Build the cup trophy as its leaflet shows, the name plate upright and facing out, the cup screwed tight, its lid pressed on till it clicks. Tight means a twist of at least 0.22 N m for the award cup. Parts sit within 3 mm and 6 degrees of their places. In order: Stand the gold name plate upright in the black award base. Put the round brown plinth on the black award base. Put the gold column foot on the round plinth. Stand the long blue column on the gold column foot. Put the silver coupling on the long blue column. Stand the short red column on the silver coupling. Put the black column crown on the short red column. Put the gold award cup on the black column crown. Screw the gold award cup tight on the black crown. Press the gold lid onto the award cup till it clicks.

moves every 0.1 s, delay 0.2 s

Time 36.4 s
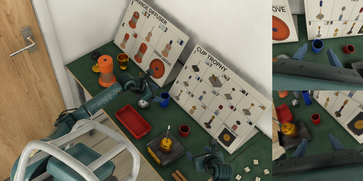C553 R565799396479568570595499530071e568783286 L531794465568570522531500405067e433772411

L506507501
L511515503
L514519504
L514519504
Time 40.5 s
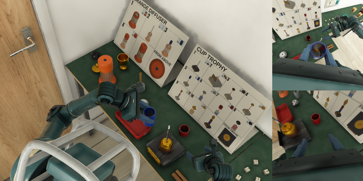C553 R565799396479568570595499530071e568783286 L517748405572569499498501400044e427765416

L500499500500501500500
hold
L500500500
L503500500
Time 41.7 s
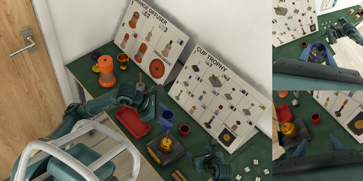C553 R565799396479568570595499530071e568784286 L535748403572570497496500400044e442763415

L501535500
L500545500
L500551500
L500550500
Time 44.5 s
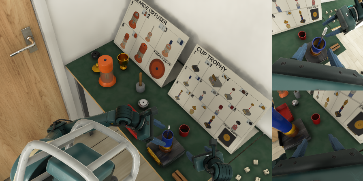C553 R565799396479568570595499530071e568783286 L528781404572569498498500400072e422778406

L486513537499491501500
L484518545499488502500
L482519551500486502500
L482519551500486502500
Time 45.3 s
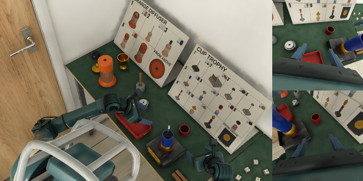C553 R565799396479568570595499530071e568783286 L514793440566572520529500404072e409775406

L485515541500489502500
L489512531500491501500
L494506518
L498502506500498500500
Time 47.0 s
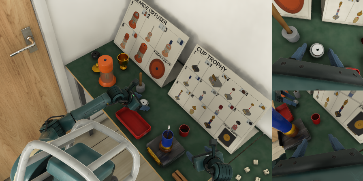C553 R565799396479568570595499530071e568783286 L513813466559574531547500412072e419777407

L500500500500500500460
L500500500500500500460
L500500500500500500460
L500500500500500500460
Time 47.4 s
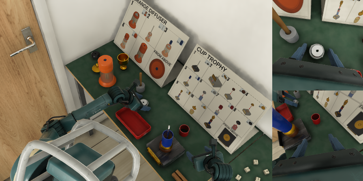C553 R565799396479568570595499530071e568783286 L513813466559574532547500412065e419777407

L500500500500500500460
L500500500500500500490
L500500500500500500490
L500500500500500500490
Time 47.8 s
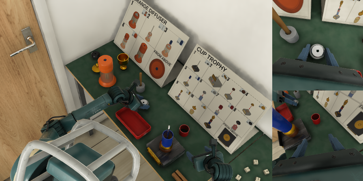C553 R565799396479568570595499530071e568783286 L514813466559574532547500412049e419777407

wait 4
L500488500
L500475498
L501470493500501500500e499496504
L503471486500502500500
L505472476500504500500
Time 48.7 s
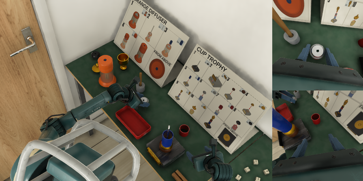C553 R565799396479568570595499530071e568783286 L514804465559574531547500412049e418776408

L506471467500506500500
L506470460500507500500
L507468456500507500500
L507467455499507500500
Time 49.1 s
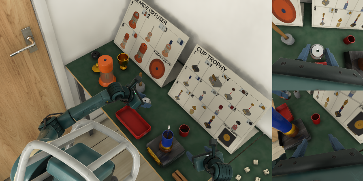C553 R565799396479568570595499530071e568783286 L516792452561574527540500408049e416774409

L507467456499507500500
L507467456500507500500
L508467455500507500500
L508467455499507500500
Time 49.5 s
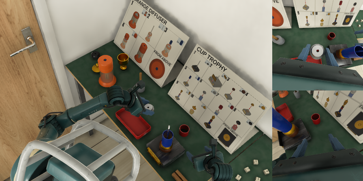C553 R565799396479568570595499530071e568783286 L518779435564574522532500405049e417773410

L508467456499508500500
L507467457500508500500
L506469459500507500500
L505474464500505500500
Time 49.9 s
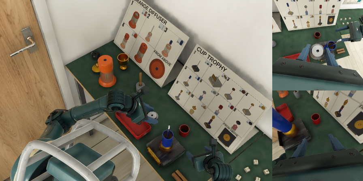C553 R565799396479568570595499530071e568783286 L521763414566574514520500402049e427769413

L505481473500504500500e524494501
L503489486
L501496496
hold
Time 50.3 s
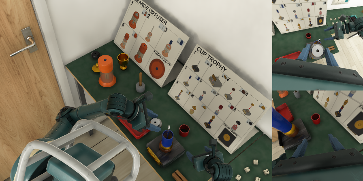C553 R565799396479568570595499530071e568783286 L523754402566574510514500401049e436766414

hold
L511500502
L523501504
L528502504
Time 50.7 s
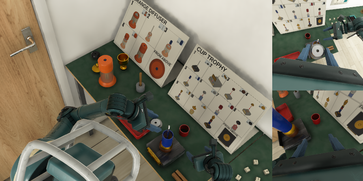C553 R565799396479568570595499530071e568783286 L525754402567574510514500401049e438766414

L526501504500500500500
L520500503
L513501502
L506503501
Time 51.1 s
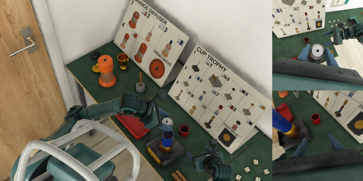C553 R565799396479568570595499530071e568783286 L536755404566574509514500401049e446764414

L501505500
L499507500
L500507500
L500507500
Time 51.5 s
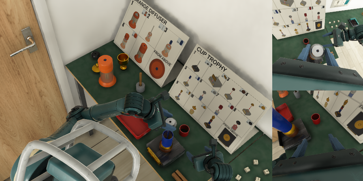C553 R565799396479568570595499530071e568783286 L537757404566574510514500401049e445765413

L500506500
L500505500
hold
hold
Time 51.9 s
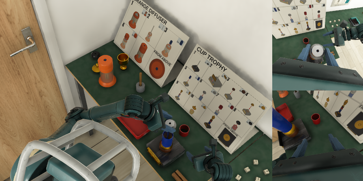C553 R565799396479568570595499530071e568783286 L537759404566574510514500401049e444766413

hold
L500513500
L500527500
L500536500
L501534500
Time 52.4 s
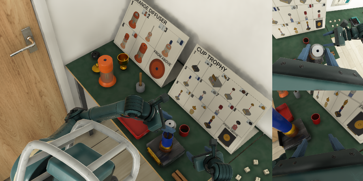C553 R565799396479568570595499530071e568783286 L537761404566574510514500401049e443767412

L501527500
L501518500
hold
L501503500
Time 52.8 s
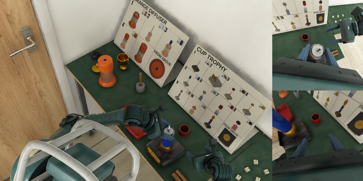C553 R565799396479568570595499530071e568783286 L537776404566574510514500401049e437774409

hold
hold
L500501500500500501515
L500500500
hold
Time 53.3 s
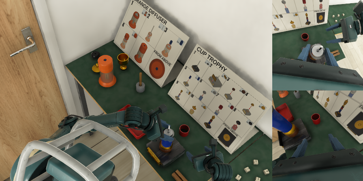C553 R565799396479568570595499530071e568783286 L537777404566574510514500401052e437774409

hold
hold
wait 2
R498498514500500500495 L490494498
R496497528 L479489497e487501501
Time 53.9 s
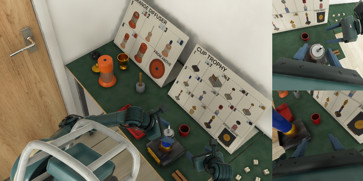C553 R565799396479568570595499530071e568783286 L537777404566574510514500401064e437774409

R492495533499500500500 L474488499
R490494530499501500500e492498532 L476491501
R490496527 L477497506500499499500
R492501525499501500500 L477504512500498499500
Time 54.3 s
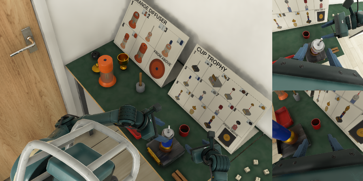C553 R563797407478569569595500530066e566782299 L529772403566574510514500401064e430774410

R496507525499499500500 L474511520500497499500
R499510525500498500500 L470516527500496498500
R500507516 L467519531500496498500
L466520532501496498500
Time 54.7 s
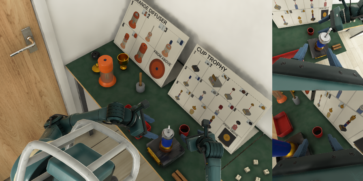C553 R560799418478569568595500530066e563780309 L518775410567573512518500402064e414774408

R501500500 L466520532501496498500
L467520531501496498500
L467519531501496498500
L467519531501496498500
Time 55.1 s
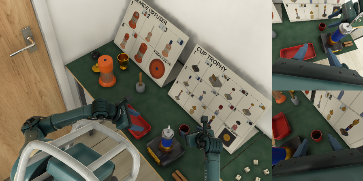C553 R560800420478569568595500531066e563780311 L503784423569571517524500403064e394771404

L473516526500497498500
L479512519500497499500
L489506510
hold
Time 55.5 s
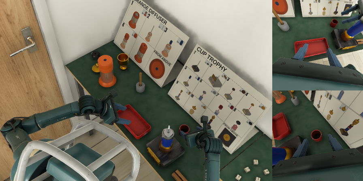C553 R560800420478569569595500531066e563780310 L491791436570569520529500404064e382765399

hold
hold
R496506506
R491513512
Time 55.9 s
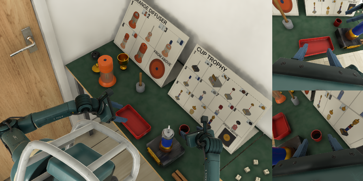C553 R560800420478569569595500531066e563780310 L489792437569569522530500404064e381764399

R490517515
R492519514
R494518513 L500500500
R496515511
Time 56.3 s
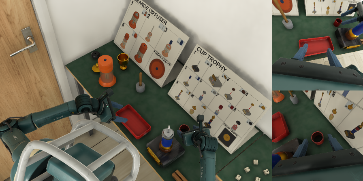C553 R557807426478569568595500531066e559780315 L489792437569569522530500405064e381764399

R498509507
hold
hold
R500500499500500500460
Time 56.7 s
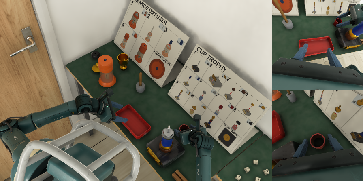C553 R556811429478569568595500531066e557780317 L489792437569569522530500404064e381764399

R500500499500500500460
R500500500500500500460
R500500500500500500460
R500500500500500500460
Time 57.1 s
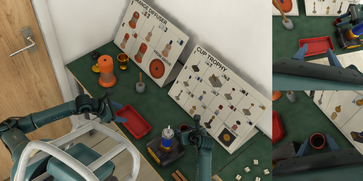C553 R556811429478569569595500531046e557780317 L489792437569569522530500404064e381764399

R500500500500500500490
R500500500500500500490
R500500500500500500490
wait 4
R500486500
R501472499
R505462496
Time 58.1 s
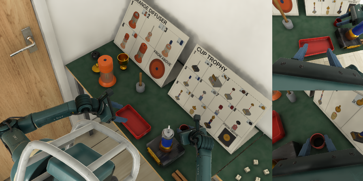C553 R555811429478569569595500531043e557780317 L489792437569569522530500404064e381764399

R509460492500499500500e511490500
R511458488e512491498
R508460484
R502459478
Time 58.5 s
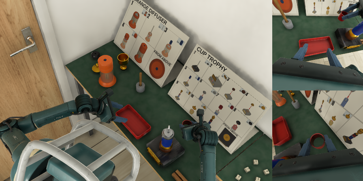C553 R558794427477569569595500531043e563775317 L489792437569569522530500404064e381764399

R495456473500501500500
R488458470499502500500
R483460468499502500500
R480463467e506498493
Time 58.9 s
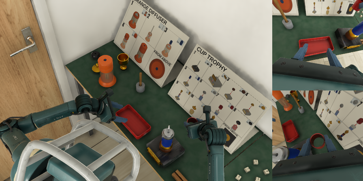C553 R558776416479569569595499530043e569773312 L489792437570569522530500404064e381764399

R478464465500501501500
R474470465500500501500
R472477466499498500500
R474483471499497500500
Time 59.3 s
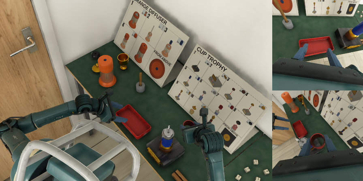C553 R549760402480569570596500528043e571772309 L489792437570569522530500404064e381764399

R479488478
R488494488500498500500
hold
R499500500
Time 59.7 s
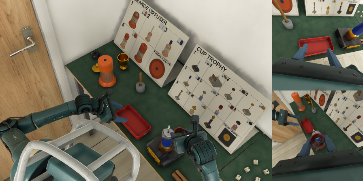C553 R540753390479569569595500530043e573771308 L489792437569569522530500404064e381764399

hold
hold
hold
R496500511e494501510
R491501523
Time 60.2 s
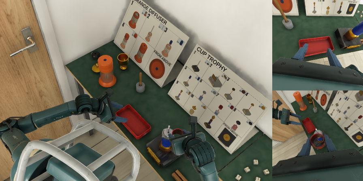C553 R539753390478570568595500531043e573771308 L489792437569569522530500404064e381764399

R488501530
R488501531
R491503523
R494509515
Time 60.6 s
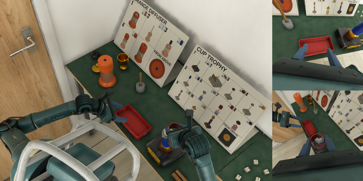C553 R535753400478570568595500531043e568769317 L489792437569569522530500405064e381764399

R497518507
R499527502
R501530500
R501527500
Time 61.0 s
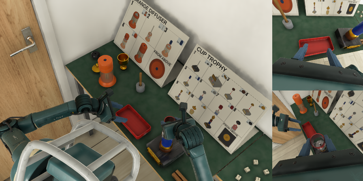C553 R533757406478570568595499531043e567771318 L489792437569569522530500404064e381764399

R500520500
R500512500
R500508500e496506497
R500507500
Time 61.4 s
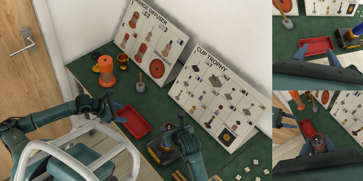C553 R533769406478569568595500531043e565777312 L489792437569569522530500404064e381764399

R500505500
hold
hold
R500502500499500500515
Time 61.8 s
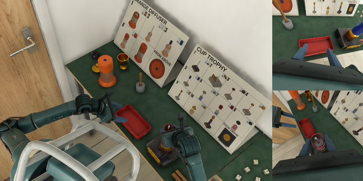C553 R533771406478569569595500531043e565778311 L489792437569569522530500404064e381764399

R500501500
R500498500
hold
R500499500
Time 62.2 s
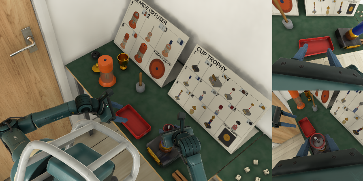C553 R533771406477570568595500531058e565778311 L489792437569569522530500404064e381764399

hold
hold
hold
R503494489
R507487479
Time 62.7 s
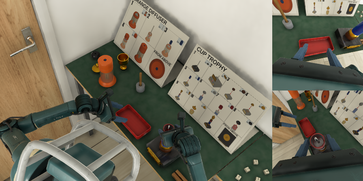C553 R533771406478570568595500531058e565778311 L489792437569569522530500404064e381764399

R510484474
R511484477
R514487487
R519490497500501500500
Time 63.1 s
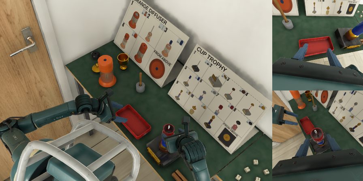C553 R537764396478569568595500531058e569776306 L489792437570569522530500404064e381764399

R531495505501501501500
R543497509
R549500511e508492496
R549502511
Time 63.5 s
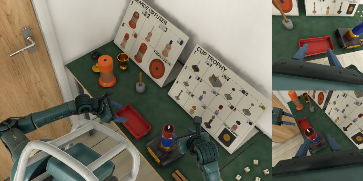C553 R550762397478569569595500531058e573773303 L489792437569569522530500404064e381764399

R541504508501501500500
R531503505
R517502502
hold
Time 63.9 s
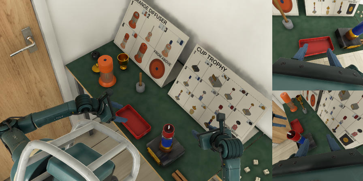C553 R566763400478568570595500530058e575771303 L489792437569569522530500404064e381764399

hold
hold
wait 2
R500497500e499497501 L500496500e500498499
R500490500e499491501 L500490500e500492499
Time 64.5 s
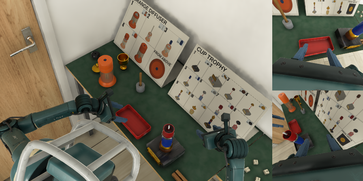C553 R569763401478568570595500530058e576770302 L489792437569569522530500404064e381764399

R500483500e500483500 L500483500e499484499
R500478500e501478501 L500478500e499479500
R500473500e501476502 L500473500e499476501
R500474500e501476502 L500474500e499476501
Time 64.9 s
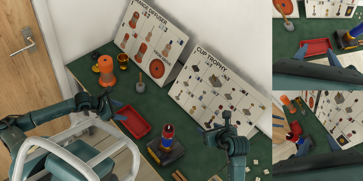C553 R569756401478568570595500530058e576764302 L489785437570569522530500404064e381758399

R500477500e500478500 L500478500e499478500
R500478500e500478500 L500478500e499479499
R500479500e500478500 L500479500e499479499
R500479500e500479500 L500479500e499479500
